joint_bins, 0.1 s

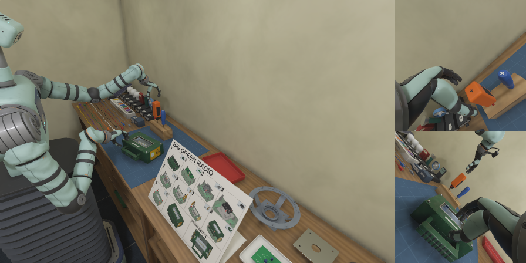R joints 12 11 -52 123 0 -82 62, 372 32 124, 39 15 -91, 85 33 42, 34, tips 12 16 105, 18 63 105, 3 63 106. L joints 60 25 -11 72 54 -108 60, 655 240 263, -1 0 -100, -99 -15 1, 66, tips 13 0 105, 18 -79 105, 4 -78 105. Torso joints 329. Base. Camera 189 -916 738, 50 70 -51, 83 -56 4

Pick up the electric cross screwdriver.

128 128 128 128 128 128 128 108 128 128 128 128 128 128 128 128 128 128 128 128 128 128 128 128 209 128 128 128 128 128 128 128 128 128 128 133 133 125
